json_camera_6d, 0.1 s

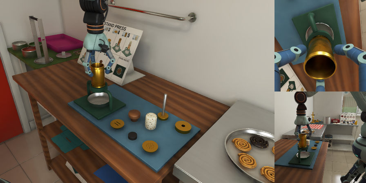R -157 -85 808, -5 87 50, -100 -6 0, 59, tips 0 -37 147, 32 19 146, -33 19 147. Base. Camera 1312, 4 -87 -50
{"arm": {"position": [-0.157, -0.085, 0.808], "rotation": [-0.029, 0.495, -0.868, -0.998, -0.056, 0.001], "gripper": 0.059, "thumb": [0.000, -0.037, 0.147], "index": [0.032, 0.019, 0.146], "middle": [-0.033, 0.019, 0.147]}, "base": [0.000, 0.000, 0.000]}

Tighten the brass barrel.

{"arm": {"position": [-0.157, -0.085, 0.808], "rotation": [-0.013, 0.496, -0.868, -0.999, -0.047, -0.012], "gripper": 0.059, "thumb": [0.000, -0.037, 0.147], "index": [0.032, 0.019, 0.146], "middle": [-0.032, 0.020, 0.147]}, "base": [0.000, 0.000, 0.000]}
